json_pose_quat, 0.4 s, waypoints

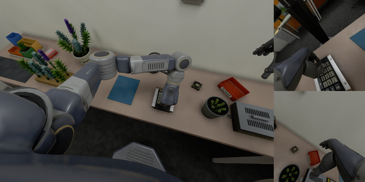R 517 -314 1164, 0 0 -100, 100 0 0, 96, tips 15 -12 123, 21 106 124, 4 106 125, -13 107 122, -28 104 102. L 399 -30 907, 16 1 -99, 99 3 16, 4, tips 15 -32 124, 16 -58 126, 6 -44 70, -10 -41 61, -21 -40 55. Base. Head 17 59. Camera 99 18 1468, 49 16 -86, 30 -95 0
{"right": {"position": [0.517, -0.314, 1.164], "rotation": [0.002, -0.707, -0.707, 0.000], "gripper": 0.096, "thumb": [0.015, -0.012, 0.123], "index": [0.021, 0.106, 0.124], "middle": [0.004, 0.106, 0.125], "ring": [-0.013, 0.107, 0.122], "little": [-0.028, 0.104, 0.102]}, "left": {"position": [0.399, -0.030, 0.907], "rotation": [0.053, 0.694, 0.715, 0.058], "gripper": 0.004, "thumb": [0.015, -0.032, 0.124], "index": [0.016, -0.058, 0.126], "middle": [0.006, -0.044, 0.070], "ring": [-0.010, -0.041, 0.061], "little": [-0.021, -0.040, 0.055]}, "base": [0.000, 0.000, 0.000], "head": [0.303, 1.026]}

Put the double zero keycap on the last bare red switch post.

{"left": {"position": [0.399, -0.030, 0.896], "gripper": 0.000, "thumb": [0.016, -0.035, 0.123], "index": [0.016, -0.055, 0.125], "middle": [0.006, -0.043, 0.070]}, "head": [0.302, 1.025]}
